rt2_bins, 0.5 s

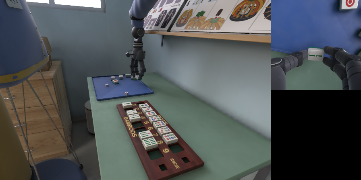R 660 178 869, 5 1 -100, -24 97 0, 36, tips 0 -30 176, 15 28 178, -15 28 178. Camera 406 -655 1141, 25 88 -40, 96 -26 3

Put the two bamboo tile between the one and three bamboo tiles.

0 103 67 135 125 130 196 219 128 128 128 128 128 128 128 128 128
